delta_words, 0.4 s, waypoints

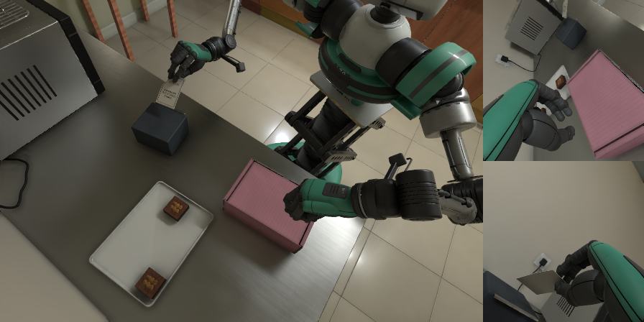R -145 536 582, -65 40 -64, -18 -90 -39, 0, tips 15 42 124, 24 53 125, 6 52 125, -10 41 58, -21 40 52. L 169 521 185, -19 97 -17, 86 8 -51, 14, tips 15 -32 125, 24 -61 125, 6 -61 125, -9 -40 66, -21 -39 60. Base. Camera 1586, 7 86 51, 100 -8 0

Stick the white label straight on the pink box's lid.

R right 2 up 6 away 3 tipaway 0 open 1t501509497i499496498m500495497r499503498l500501499 L left 1 down 1 close 1t500500500i500500501m500500500r500500500l499499499 B500500500
